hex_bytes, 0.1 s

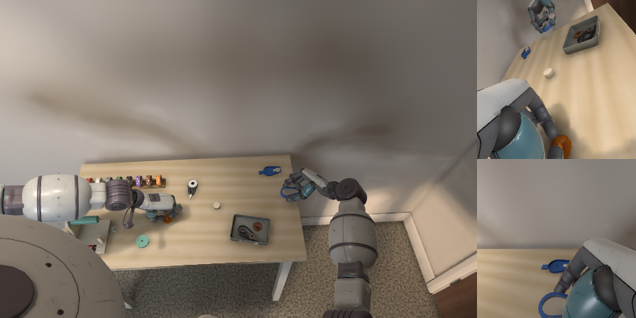R 179 1124 643, -71 70 -10, -14 0 99, 18, tips 24 29 153, 22 87 155, 8 46 85. L -289 1158 554, 0 100 0, -91 0 -42, 4, tips 24 -41 133, 27 -76 135, 9 -55 93. Base. Camera 1171, -1 82 58, 100 1 0

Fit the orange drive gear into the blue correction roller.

800800800800800800F968008008008008008008008008008067F881A800800800F73800800800800800800800800800800800800
